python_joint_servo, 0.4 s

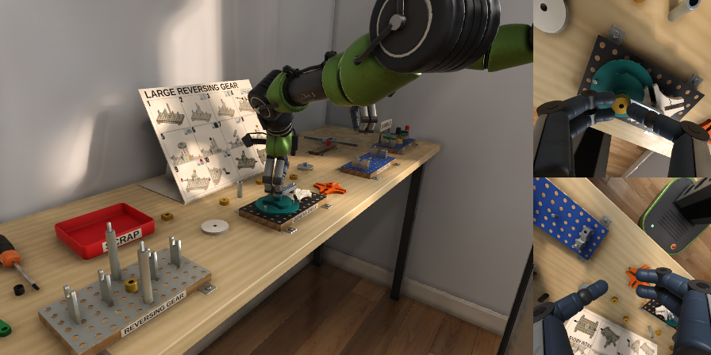R joints 1 -21 111 -31 -63 -127, 373 -275 953, 0 0 -100, -69 72 0, 33, tips 0 -26 129, 12 24 130, -12 24 130. L joints -21 -3 79 35 -53 118, 424 33 859, -1 2 -100, 37 -93 -2, 13, tips 0 14 126, 12 -16 131, -12 -16 130. Torso joints 835. Base. Camera -19 660 1177, 57 -75 -35, -79 -61 2
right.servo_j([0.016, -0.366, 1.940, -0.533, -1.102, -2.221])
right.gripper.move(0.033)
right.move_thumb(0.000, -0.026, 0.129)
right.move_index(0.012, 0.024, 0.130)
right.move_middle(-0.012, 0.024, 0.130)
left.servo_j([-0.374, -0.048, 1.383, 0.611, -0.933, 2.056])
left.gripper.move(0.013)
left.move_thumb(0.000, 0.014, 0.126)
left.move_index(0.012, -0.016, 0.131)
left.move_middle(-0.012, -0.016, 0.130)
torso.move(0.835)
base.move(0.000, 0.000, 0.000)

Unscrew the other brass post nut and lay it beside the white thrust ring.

right.move_thumb(0.000, -0.027, 0.129)
left.servo_j([-0.390, -0.067, 1.396, 0.571, -0.843, 2.181])
left.gripper.move(0.015)
left.move_thumb(0.000, 0.015, 0.126)
left.move_index(0.012, -0.018, 0.131)
left.move_middle(-0.012, -0.017, 0.130)
